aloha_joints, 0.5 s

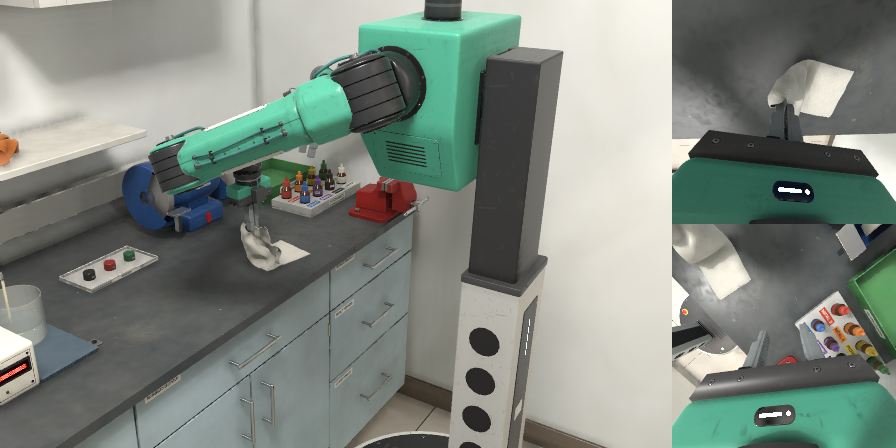R joints 61 60 -73 101 80 -71 -21, 589 -317 222, 12 23 -97, 87 -49 -1, 45. L joints 65 18 -92 89 68 -76 64, 544 -1 114, -1 -7 -100, -16 -98 7, 3. Torso joints 799. Base. Camera -520 1298 832, 49 -78 -39, -85 -53 1
[1.138, 0.318, -1.610, 1.552, 1.188, -1.334, 1.110, 0.02, 1.073, 1.040, -1.266, 1.768, 1.403, -1.247, -0.375, 0.41, 0.799, 0.000, 0.000, 0.000]

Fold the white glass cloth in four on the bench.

[1.090, 0.422, -1.577, 1.569, 1.212, -1.239, 1.006, 0.05, 1.073, 1.040, -1.266, 1.767, 1.403, -1.247, -0.375, 0.41, 0.799, 0.000, 0.000, 0.000]
